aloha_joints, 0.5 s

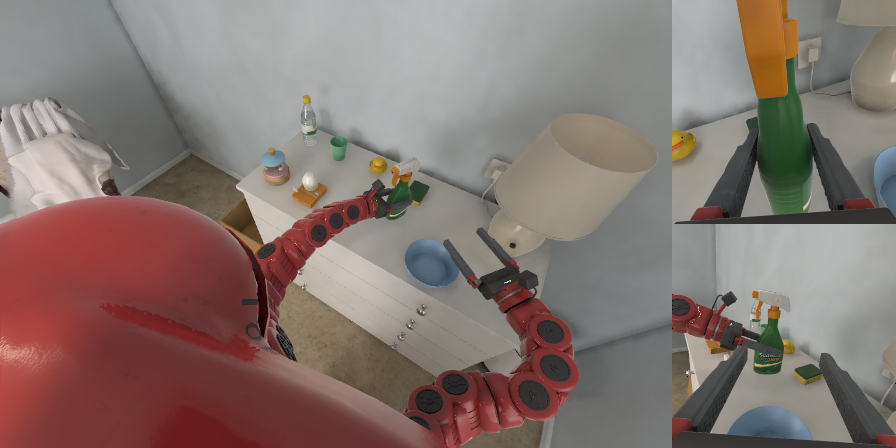R joints 31 0 -24 29 41 -35 104, 602 -18 1072, 59 80 -6, 81 -59 5, 80. L joints -20 3 32 18 -77 8 -43, 732 188 971, 88 -37 -32, -39 -92 0, 50. Torso joints 760. Camera 145 42 1617, 48 32 -81, 56 -83 0
[-0.354, 0.044, 0.553, 0.323, -1.343, 0.144, -0.757, 0.62, 0.538, -0.007, -0.413, 0.510, 0.718, -0.611, 1.809, 1.00, 0.760]

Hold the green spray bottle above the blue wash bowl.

[-0.308, 0.055, 0.477, 0.363, -1.383, 0.203, -0.868, 0.50, 0.435, -0.029, -0.396, 0.537, 0.724, -0.568, 1.874, 1.00, 0.761]
